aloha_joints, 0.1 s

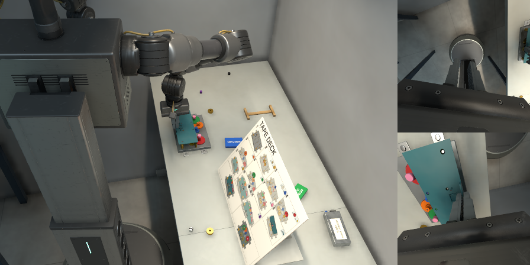R joints 64 50 -112 127 -63 -38 -29, 290 -307 67, 0 0 -100, -17 99 0, 2. L joints 109 -2 -105 119 -67 10 10, 372 5 314, 0 0 -100, -34 -94 0, 19. Torso joints 930. Base. Camera -882 -363 1231, 70 -2 -72, -3 -100 1
[1.910, -0.030, -1.834, 2.078, -1.170, 0.171, 0.180, 0.17, 1.117, 0.875, -1.959, 2.210, -1.100, -0.663, -0.507, 0.02, 0.930, 0.000, 0.000, 0.000]

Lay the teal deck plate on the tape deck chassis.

[1.910, -0.029, -1.835, 2.079, -1.170, 0.170, 0.180, 0.17, 1.113, 0.874, -1.959, 2.205, -1.097, -0.666, -0.511, 0.00, 0.930, 0.000, 0.000, 0.000]
